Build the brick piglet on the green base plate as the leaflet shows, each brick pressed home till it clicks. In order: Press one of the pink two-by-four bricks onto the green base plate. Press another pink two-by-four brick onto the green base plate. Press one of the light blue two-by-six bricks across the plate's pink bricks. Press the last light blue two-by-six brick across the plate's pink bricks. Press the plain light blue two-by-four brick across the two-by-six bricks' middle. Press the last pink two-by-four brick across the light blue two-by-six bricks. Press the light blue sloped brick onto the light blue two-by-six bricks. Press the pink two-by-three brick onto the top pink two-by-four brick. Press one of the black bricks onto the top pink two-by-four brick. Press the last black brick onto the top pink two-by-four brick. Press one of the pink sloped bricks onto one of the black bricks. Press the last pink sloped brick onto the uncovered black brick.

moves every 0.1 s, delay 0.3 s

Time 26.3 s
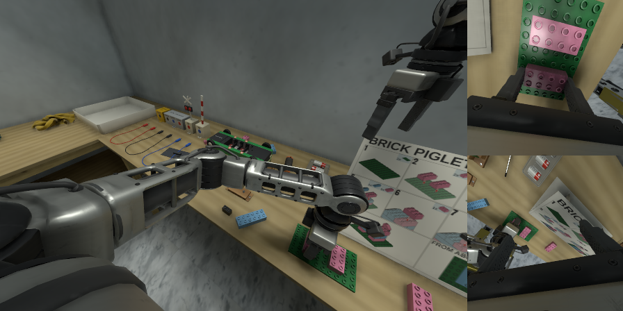C537 R584542330500600500594500533110e590506260 L550613298500600500444501417094e480558317 E528538

hold
L500498500
L500488500
L498476502500501500500
L486470511500506500500e488482513
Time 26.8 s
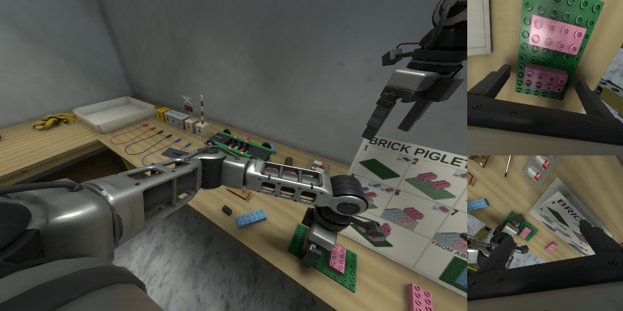C537 R584542330500600500594500534110e590506260 L550613298500600500444500417110e480558317 E528538

R498502500 L473472521500512501500
R490508499 L462482529500515501500
R480515497 L457492532499516500500
R468524495 L455498534499516500500
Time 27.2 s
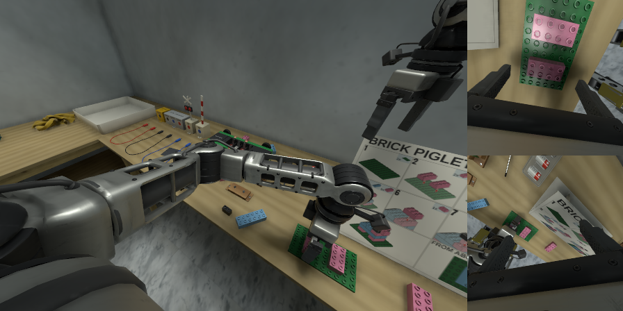C537 R584542330500600500594500533110e589506261 L548605300500600500441501419110e478554319 E528538

R459531494 L454499534500516500500
R455534493 L454500534500516500500
R455534493 L455500535500516501500
R455534493 L455500535500516501500
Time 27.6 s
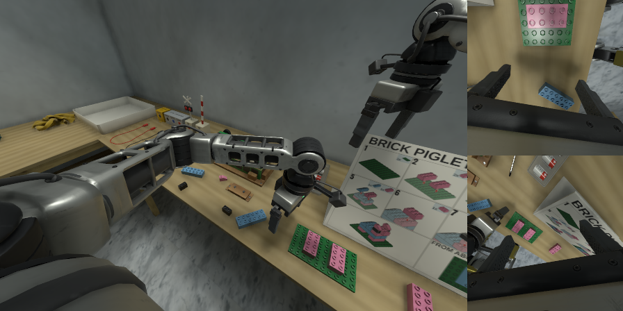C537 R576549329500600500594500533110e592509260 L530600313500600500424500435110e459550326 E528538

R455535494 L455499534500516500500
R455534494 L455499534500516500500
R455534493 L455499534500516500500
R455534493 L455500535501516500500e463488490
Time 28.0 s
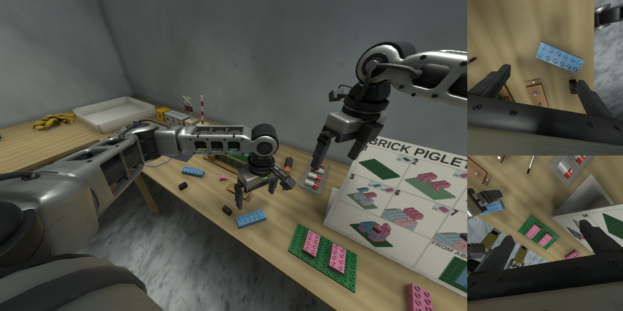C537 R555565325500600500594500533110e590516263 L508600329500600500410500457110e433547326 E528538

R455534493e479511514 L454500535501516501500
R455533494 L455499534500516501500
R456534493 L455499534500516500500
R457536494 L455499534500517500500
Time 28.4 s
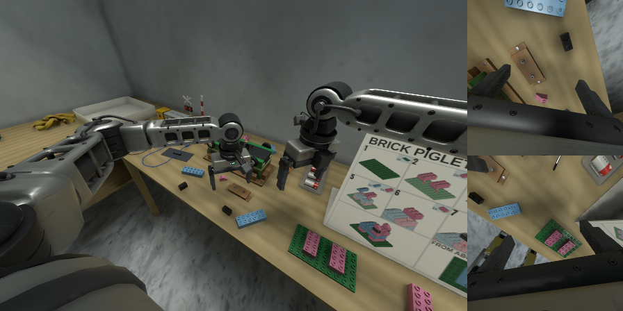C537 R535580322500600500594500533110e582521269 L488599344500600500402501479110e418542322 E528538

R460537494 L455500534500517500500
R470533495 L455502535500516500500
R482526498 L457505533501515500500
R493515499 L467510525501513501500
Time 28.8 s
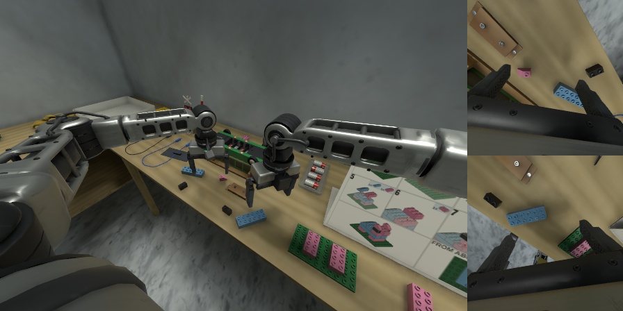C537 R519593319500600500594500533110e573527274 L471599356500600500400500500110e410540318 E528538

L479513516500510501500
L490510508500506500500
R500500500 L497504503
hold
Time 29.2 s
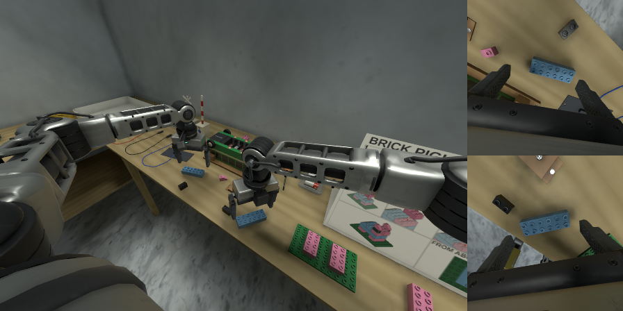C537 R510604318500600500594500533110e566533276 L454601369500600500402500521110e406540315 E528538

hold
hold
hold
R500506500
R500512499
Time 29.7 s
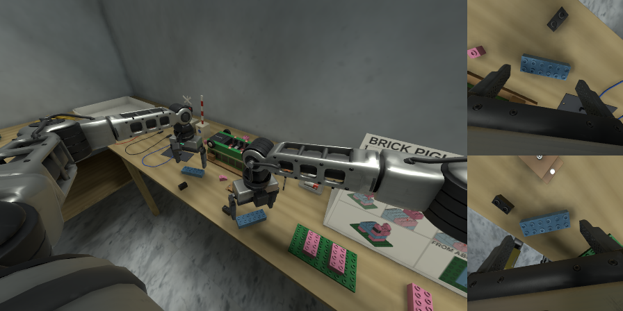C537 R510604318500600500594500533110e566533276 L451604372500600500404500527110e406541315 E528538

R500518499
R500521500
R500520500
R500515500
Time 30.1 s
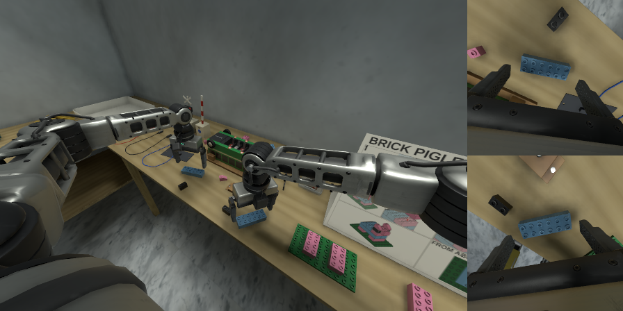C537 R510607318500600500594500533110e566534276 L451604372500600500404500527110e406541315 E528538

R500508500
hold
hold
hold
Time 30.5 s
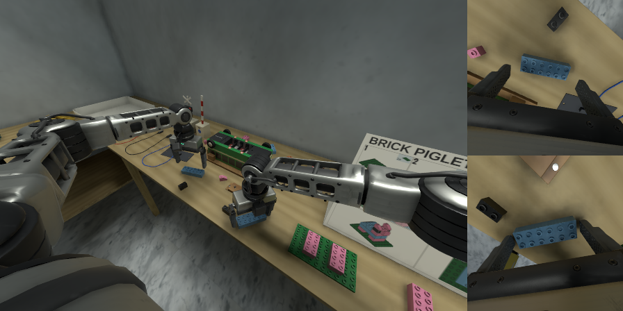C537 R510615317500600500594500534110e565539276 L451604372500600500404500527110e406541315 E528538

R500500500499500500460
R500500500499500500460
R500500500500500500460
R500500500500500500490
R501500500500500500490
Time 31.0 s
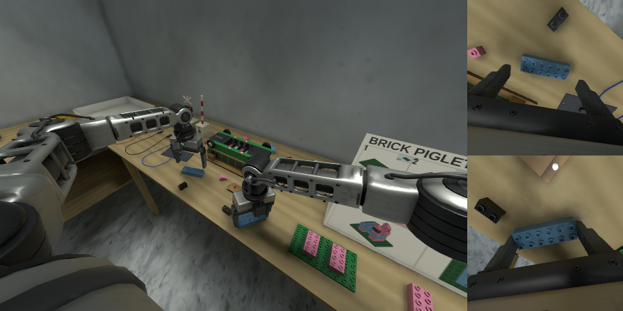C537 R510615318500600499594500534095e565539276 L451604372500600500404500527110e406541315 E528538

R500500500500500501490
R500495500
R500485500500500500500
R506473498500505499500
R515466493500514500500
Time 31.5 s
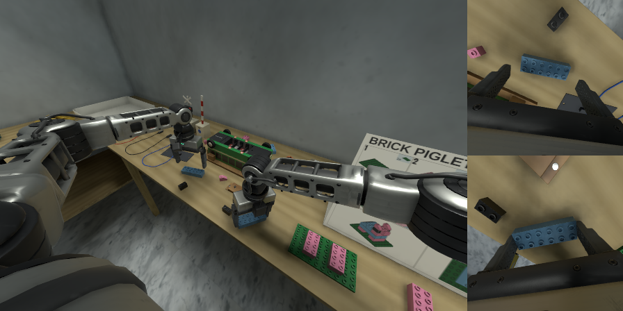C537 R510614317499600499594501534095e565539276 L451604372500600500404500527110e406541315 E528538

R528469488500520500500
R539480484500522500500
R545491481499523500500
R547497479499523500500
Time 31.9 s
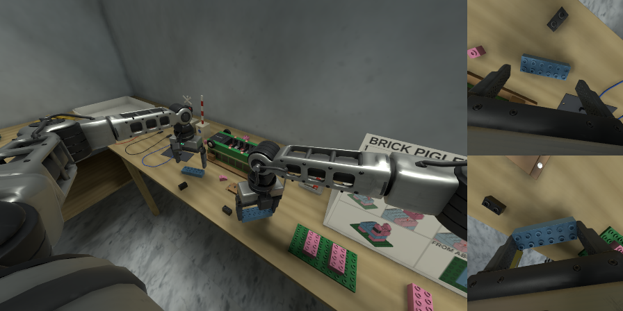C537 R516602315500600500599500517095e574531274 L451604372500600500404500527110e406541315 E528538

R548500479499523500500
R548501480500522500500
R547502480500522500500
R546504480499523500500
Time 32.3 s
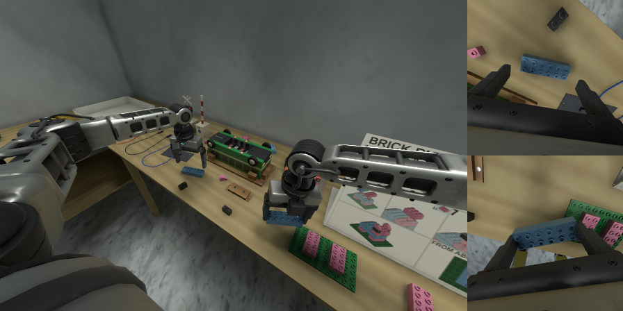C537 R536600307499600500598501483095e592528264 L451604372500600500404500527110e406541315 E528538

R539509483499520500500
R527514488500515499500
R515512494500509499500
R506506498500504500500
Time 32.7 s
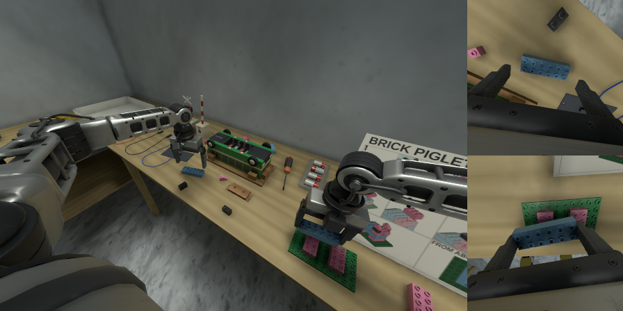C537 R554601300499600500589501455095e603528253 L451604372500600500404500527110e406541315 E528538

R501502500500501500500
hold
hold
hold
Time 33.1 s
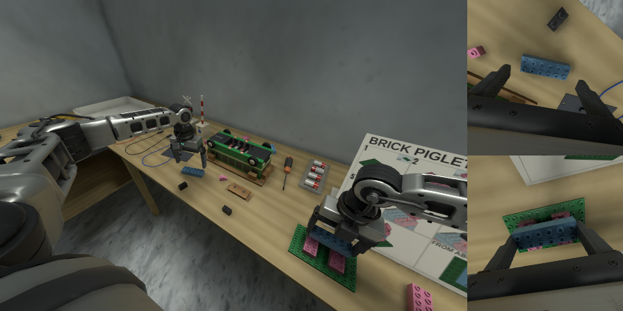C537 R559605297499600500583501445095e608530247 L451604372500600500404500527110e406541315 E528538

R500503500
R499507500
R499509500
R500507500e499499502
Re499498501
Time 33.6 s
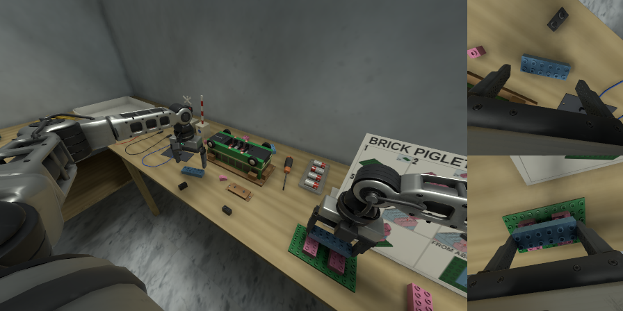C537 R559606297500600500583500445095e608531248 L451604372500600500404500527110e406541315 E528538

hold
hold
hold
R500504500 L500506500
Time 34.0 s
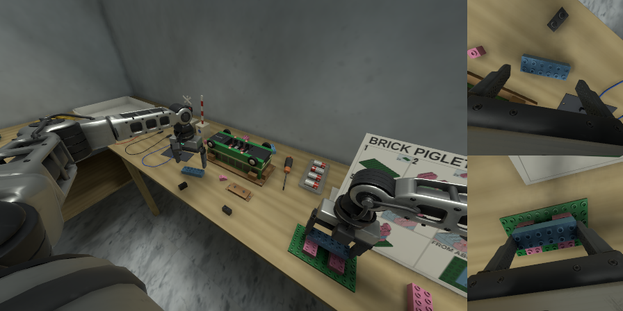C537 R559608297500600500583500445095e607530248 L451604372500600500404500527110e406541315 E528538

R500508500 L500513500
R500512500 L500519500
R500516500 L501522501
L501520501
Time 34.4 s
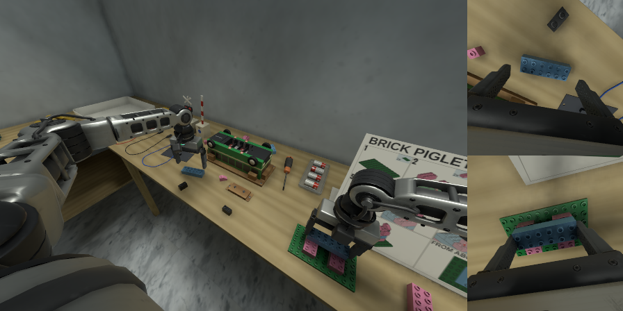C537 R559608297500600500583500445095e607531249 L451606372500600500404500527110e406541316 E528538

L500516501
R500507500 L500509502
R500502500 L501503501500500501500
R500500500 L501500501
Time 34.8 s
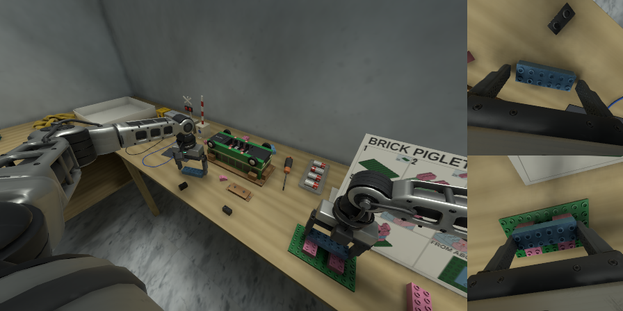C537 R559609298500600500583500445095e607531249 L451614372500600500404500527110e408544316 E528538

hold
hold
R500500500500500500515 L500499500500500500460
L500500500500500500460e500496501
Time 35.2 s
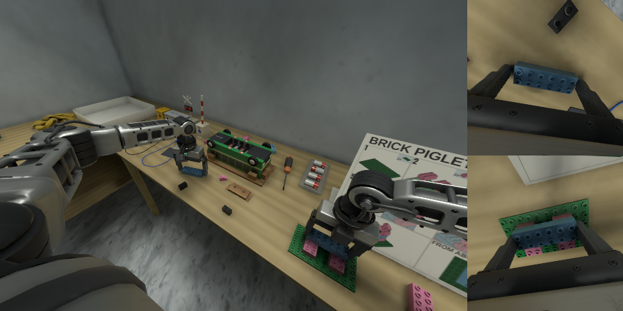C537 R559609297500600500583500445095e607531248 L451615372500600500404500527110e408544316 E528538

L500500500500500500460
L500500500500500500490
R500500500 L500500500500500500490
L500500500500500500490
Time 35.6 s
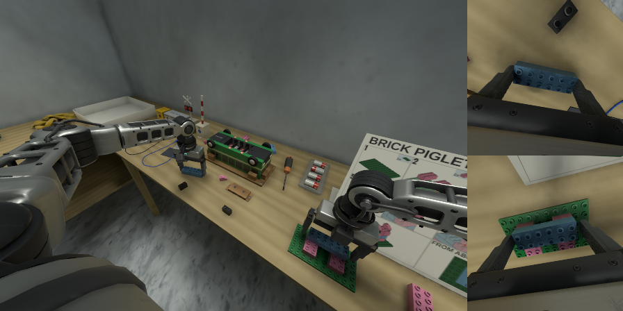C537 R559609297500600500583500445110e607531248 L451615372499600500404499527095e408544316 E528538

R500494500 L500494500
R500484500 L500482500
R507474496500506500500 L506471495500501500500
R518469489500516500500 L517465486500502500500
R530473481500525500500 L529469477500503500500
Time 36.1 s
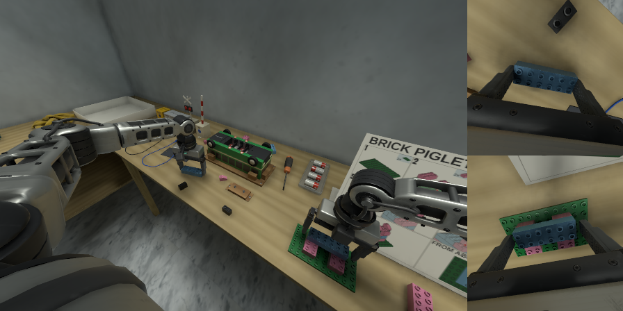C537 R559606297500600500583500445110e608530248 L451611372500600500404499527095e407542316 E528538

R540483476500529500500 L537481470499504500500
R544492473500529501500e519495454 L542492466499504500500
R546496472499529500500e516496453 L544497465500504500500
R546497472499529500500 L543498464500504500500
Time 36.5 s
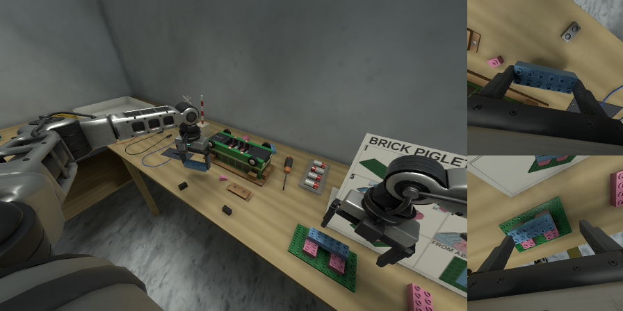C537 R571595290500600501561501421110e615525235 L462599363500600500405499531095e407540316 E528538

R545496473500530500500 L543499465499503499500
R545498473500530500500 L544499465499503499500e525503512
R545501473499529500500 L544499465500504500500e530502513
R539505476499526500500 L543499465500504500500
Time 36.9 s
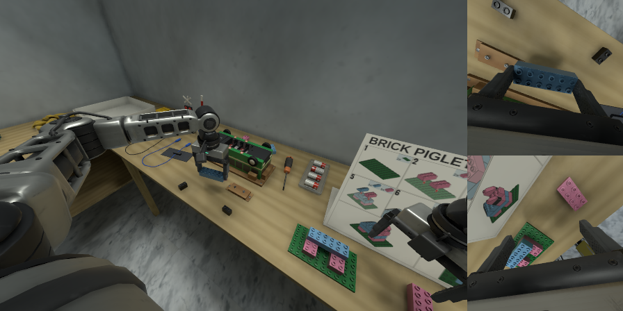C537 R588593280499600500528501404110e620524219 L478598350500600500406499535095e412541319 E528538

R528511483500520499500 L543499465500504500500
R516511491500513499500 L543499465500504500500
R506506496 L543499465500503500500
R501502499 L544499465499503499500
